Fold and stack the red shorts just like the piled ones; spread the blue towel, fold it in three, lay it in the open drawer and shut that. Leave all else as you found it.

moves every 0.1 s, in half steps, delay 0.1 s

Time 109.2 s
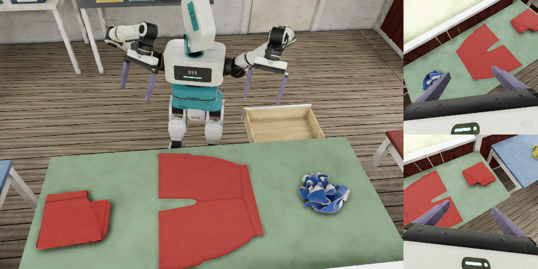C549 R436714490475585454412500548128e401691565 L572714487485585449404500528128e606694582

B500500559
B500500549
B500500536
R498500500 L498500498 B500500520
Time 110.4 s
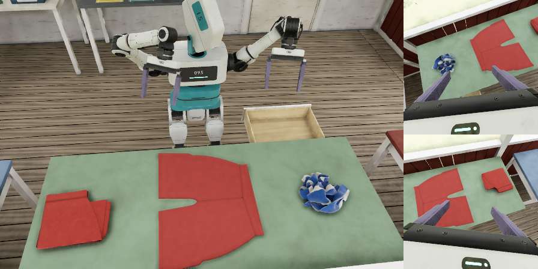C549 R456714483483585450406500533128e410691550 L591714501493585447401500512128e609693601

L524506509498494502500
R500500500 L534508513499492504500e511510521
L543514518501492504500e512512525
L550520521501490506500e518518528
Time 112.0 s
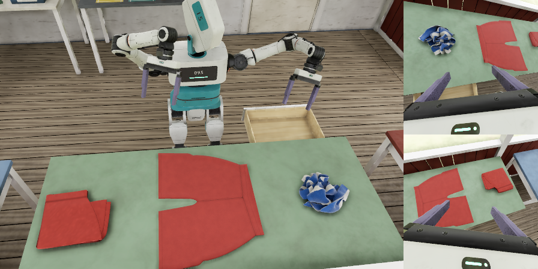C549 R456714483483585450406500533128e410691550 L618759517469581450407463497128e630732620

L448594477504522516500e520578461
L438592467504528512500e516576445
L429586458501534508500e510572430
Re500500500 L419580455501538504500e502564419
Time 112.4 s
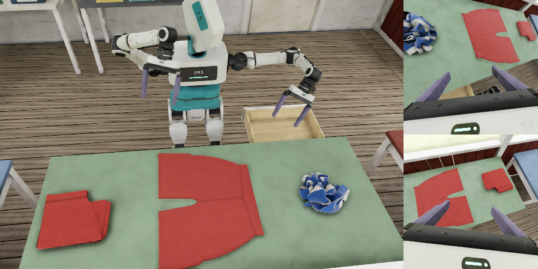C549 R456714483483585450406500533128e410691550 L607777511454578458412454512128e633745612

L410572453498542500500e497548410
L404560450495546495500e488536403
L402556454497548490500e479526398
L403550460496548486500e473508399
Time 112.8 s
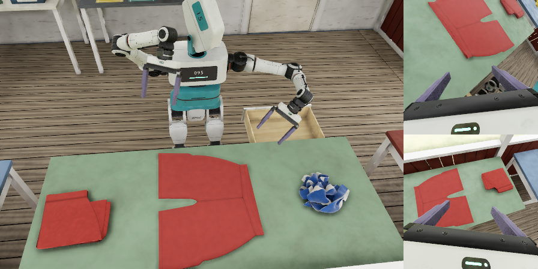C549 R456714483483585450406500533128e410690550 L583794499443579478422457546128e631758586

L410542463493548483500e468494404
L418534466491548481500e462484407
L427528470491548479500e459474417
L440522475492546475500e456462424
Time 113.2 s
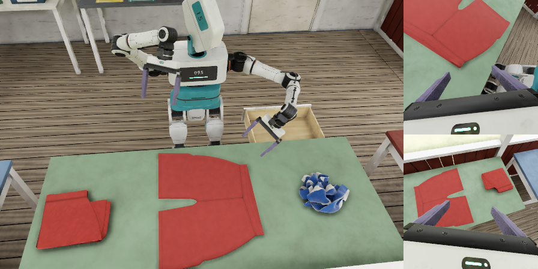C549 R456714483483585450406500533128e410691550 L565802491450586494440470574128e623755566

Re500500500 L452516477492542475500e453456430
L464512477492540475500e453454442
L476508477492536473500e452452449
L486502476492534473500e451452455
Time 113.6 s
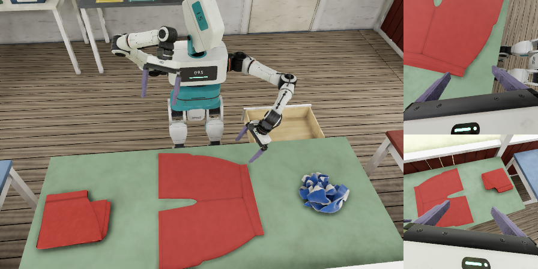C549 R456714483483585450406500533128e410691550 L557805486465594502459483590128e615747554

L496496476492530475500e454456462
L503492477492526475500e457456470
L505490479494522477500e460458478
L507488481495518481500e465462483
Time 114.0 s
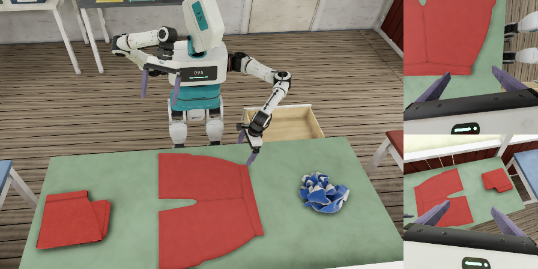C549 R456714483483585450406500533128e410691550 L557803481487599503480495598128e602735545

L510488482495514482500e470468488
L508488485496512484500e477476493
L506490489496508488500e483482494
L505492493497506492500e490486498
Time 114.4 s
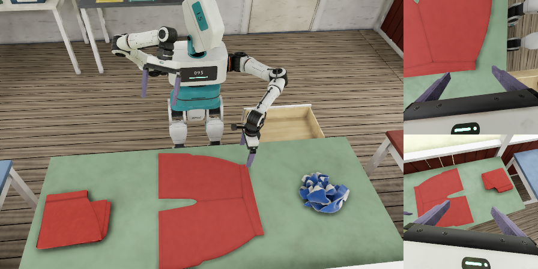C549 R456714483483585450406500533128e410691550 L558801477498600500489499599128e597729542

hold
hold
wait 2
R504504499502500498500
R514510500503498493500
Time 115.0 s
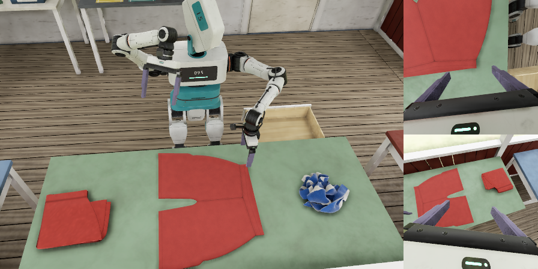C549 R456714483483585450406500533128e410691550 L559800477500600500490500600128e596728542

R526518500504494489500
R535526501506492485500
R545532503509492480500
R557534506512490474500
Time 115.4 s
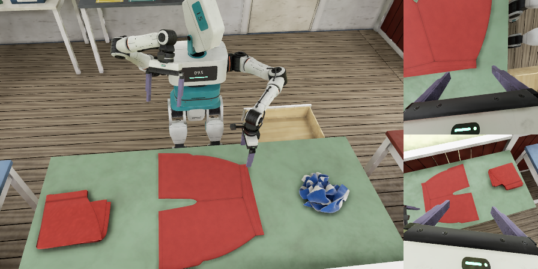C549 R462719483493588453405508529128e409693548 L559800477500600500490500600128e596728542

R568538510515490467500
R576538519519490463500
R581534526522490458500
R586526534525490454500
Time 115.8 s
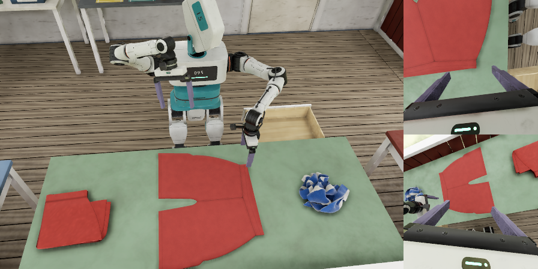C549 R478727486519592465407528524128e407698543 L559800477500600500490500600128e596728542

R589516541529492449500e479552467
R588504550534494444500e477560465
R583486554540496440500e475562469
R575466554545498439500e474566474
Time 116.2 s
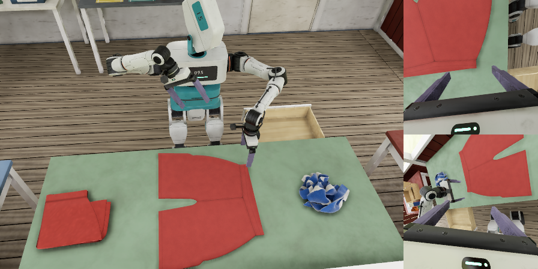C549 R500728497560579492426560532128e402712534 L559800477500600500490500600128e596728542

R563448553551500438500e474570478
R547430548557504435500e475574479
R526410537563506434500e470578486
R503394522569506433500e467578495
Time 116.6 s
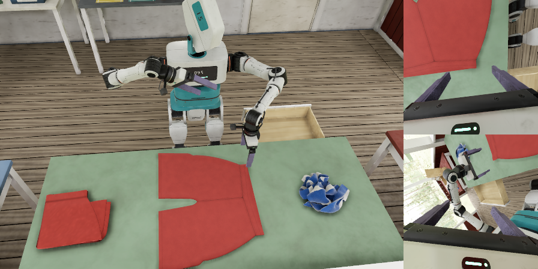C549 R510713508590540515460567562128e396728530 L559800477500600500490500600128e596728542

R479380507579506434500e468578501
R450366491593506434500e461580512
R422358479610502435500e459576520
R407368475619494442500
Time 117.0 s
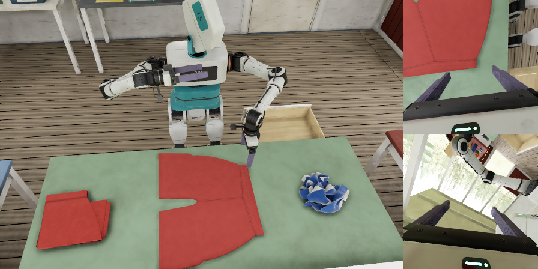C549 R502688507597486518487530594128e390740531 L559800477500600500490500600128e596728542

R409388473618482450500
R421412473615472457500
R433434472612466463500
R445452468612462465500
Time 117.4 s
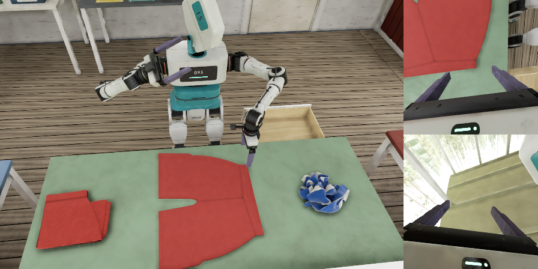C549 R484666501584445498470451582128e381749538 L559800477500600500490500600128e596728542

R457476458614460465500
R473506441616462467500
R493540426619468470500
R511578413616478479500
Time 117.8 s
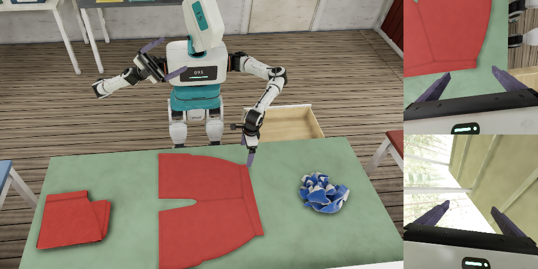C549 R476663490573440468438422506128e376749544 L559800477500600500490500600128e596728542

R527620407608490490500
R535656412600500505500
R539686425590508521500
R533706447580512535500e511472490
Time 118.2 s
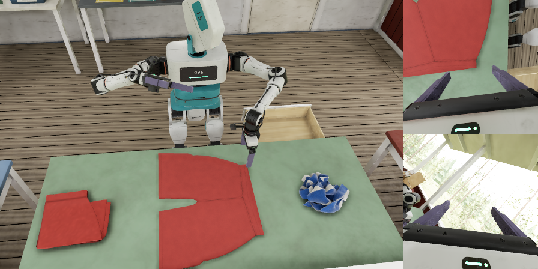C549 R483698469573485434437447443128e375744545 L559800477500600500490500600128e596728542

R520720471572510546500e513468490
R501716494565508555500e516464487
R486706516555502561500e518468485
R472690532548496562500e518474485
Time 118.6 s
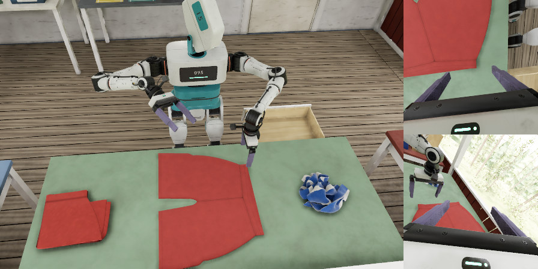C549 R484745467563545437452459423128e378738543 L559800477500600500490500600128e596728542

R460670542543492560500e520472485
R449648550539488557500e520472487
R443624555534482554500e520476487
R439604554532480550500e520478487
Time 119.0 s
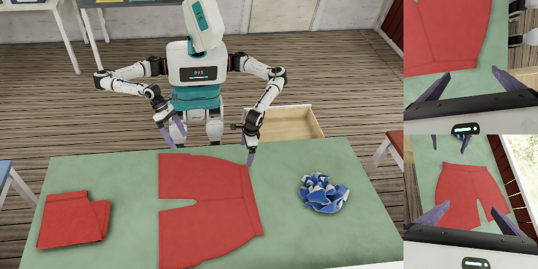C549 R474779478539583461477468408128e382732540 L559800477500600500490500600128e596728542

R439584554529480544500e521476489
R443568551528482538500e519480489
R446552546525484533500e519484489
R450540542523484529500e515486492
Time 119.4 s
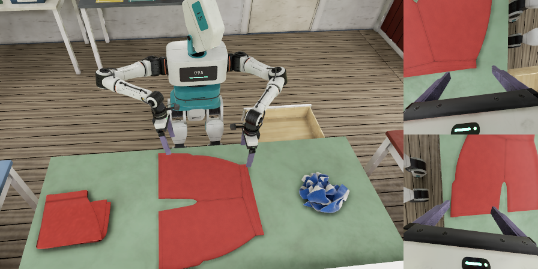C549 R461795489516597484498484401128e386728538 L559800477500600500490500600128e596728542

R457530535520486523500e513486494
R466520529517488518500e511490494
R473514524512492514500e509494495
R480510515509496509500e506496497
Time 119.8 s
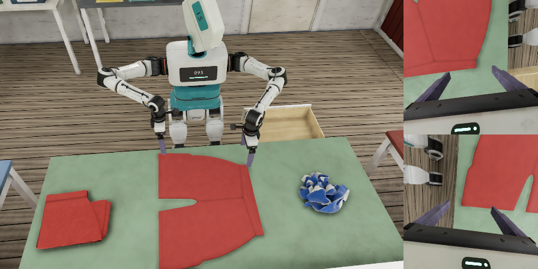C549 R453800496502600498508497400128e388726537 L559800477500600500490500600128e596728542

R489504508505498505500
R496502503502498502500
hold
hold
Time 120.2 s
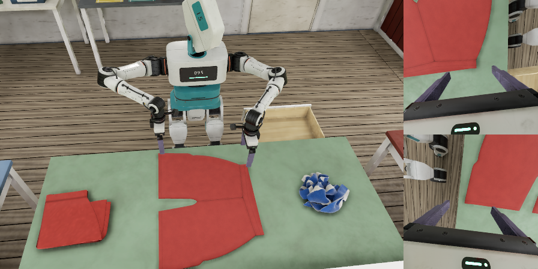C549 R451800497500600500510500401128e388726537 L559800477500600500490500600128e596728542

hold
R498520502500500500478 L500522502500500500478
R497542505500500500460 L501544506502500500460
R495552505500500500460 L501552508502500500460
R495552505498500500460 L499550506500500500460
